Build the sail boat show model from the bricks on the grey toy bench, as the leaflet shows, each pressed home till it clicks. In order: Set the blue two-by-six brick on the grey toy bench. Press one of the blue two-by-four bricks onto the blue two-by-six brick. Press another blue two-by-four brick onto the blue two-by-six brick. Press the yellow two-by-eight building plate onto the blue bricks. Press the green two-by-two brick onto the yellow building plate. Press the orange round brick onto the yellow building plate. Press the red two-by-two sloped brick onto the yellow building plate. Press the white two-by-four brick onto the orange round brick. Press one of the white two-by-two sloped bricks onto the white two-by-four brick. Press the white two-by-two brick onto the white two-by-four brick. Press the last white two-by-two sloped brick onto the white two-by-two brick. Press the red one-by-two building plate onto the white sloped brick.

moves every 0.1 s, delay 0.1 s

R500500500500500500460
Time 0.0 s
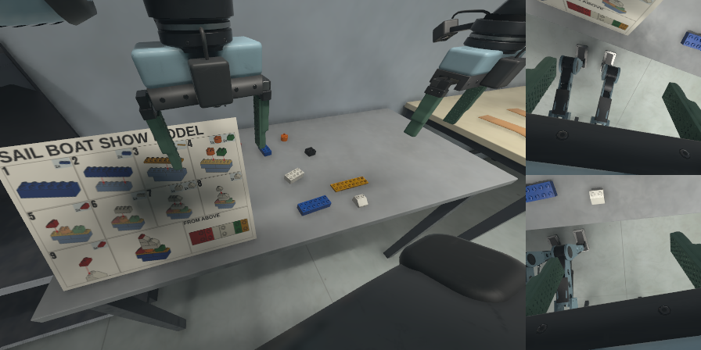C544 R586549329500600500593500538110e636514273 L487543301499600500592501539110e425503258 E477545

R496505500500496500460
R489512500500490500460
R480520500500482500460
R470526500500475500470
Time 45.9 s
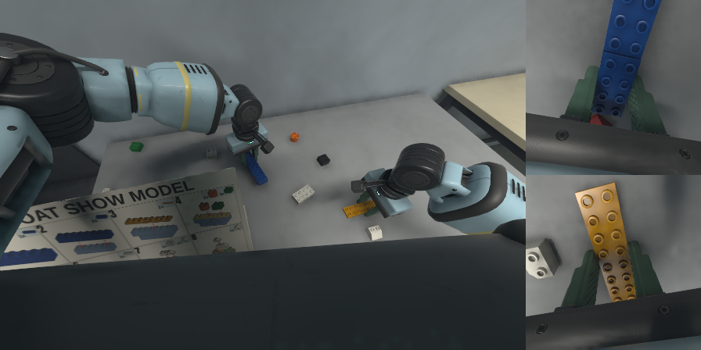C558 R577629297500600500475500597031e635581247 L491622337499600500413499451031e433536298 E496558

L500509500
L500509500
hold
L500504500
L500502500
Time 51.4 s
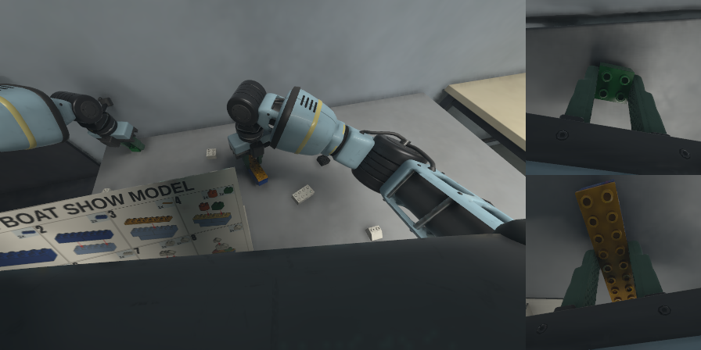C558 R494617330501600500588499547031e564575300 L386627357501597524600500495031e381542274 E496558

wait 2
R500501500
R500503500
R500504500
R500504500
R500505500
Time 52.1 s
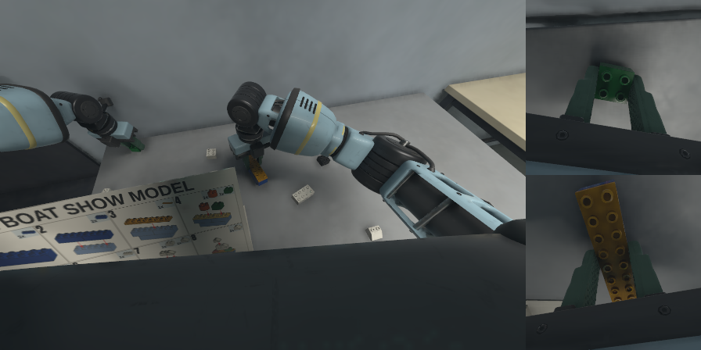C558 R494618330501600500588499547031e564575300 L386627357501597524600500495031e381542275 E496558

hold
R501506500
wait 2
R501503500
R500501500500500500510
R500500500500500500509
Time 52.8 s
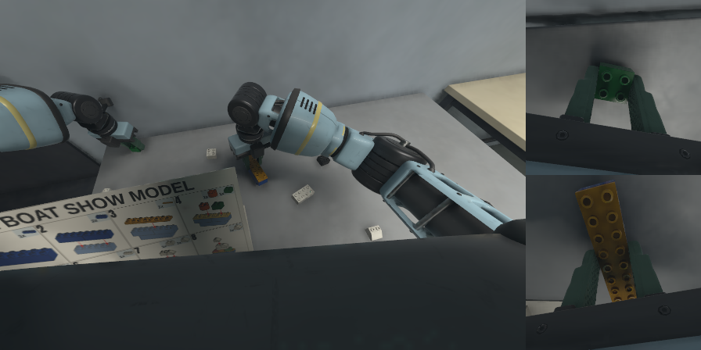C558 R494618330500600500588500547032e564576300 L386627357501597524600500495031e381542275 E496558

hold
hold
R500499500
R500493500
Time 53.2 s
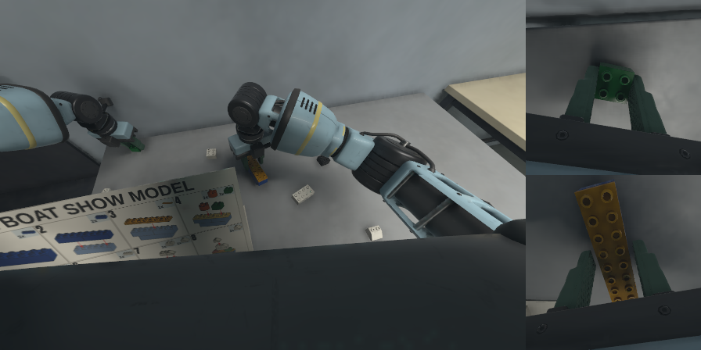C558 R494618330500600500588500547040e564575299 L386627357501597524600500495031e381542274 E496558

R500488500500500500472e502490504
R500491500e503490504
hold
hold
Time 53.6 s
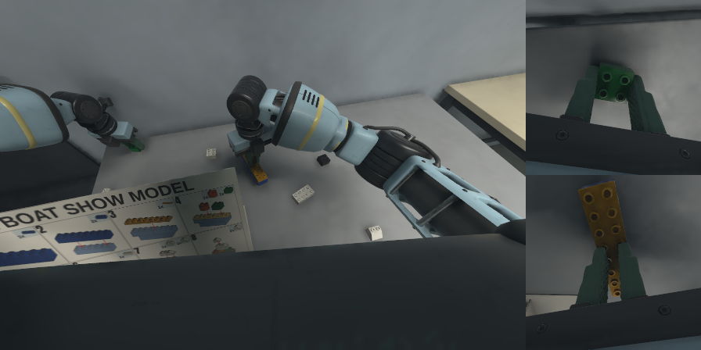C558 R494615330500600500588500547012e565573301 L386627357501597524600500495031e381542274 E496558

hold
R500503500
R500506500
R500508500
R500511500
